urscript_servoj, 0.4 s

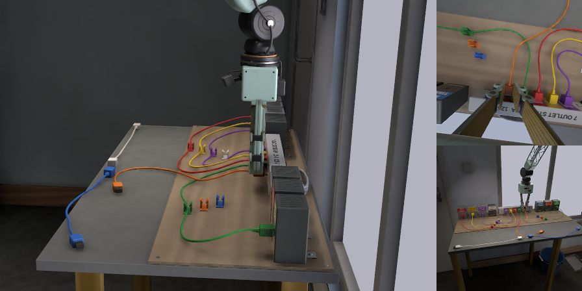R joints -22 57 88 0 35 22, 849 327 876, 1 0 -100, -1 100 0, 21. Torso joints 222. Base. Camera 820 -1160 1330, -4 96 -27, 100 5 3
servoj([-0.3813, 0.9904, 1.5274, -0.0075, 0.6154, 0.3796])
rq_move(225)
set_torso([0.222])
set_base([0.000, 0.000, 0.0000])

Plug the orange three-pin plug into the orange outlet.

servoj([-0.3781, 0.9955, 1.5135, -0.0152, 0.6047, 0.3823])
rq_move(255)
set_base([0.000, 0.000, 0.0001])
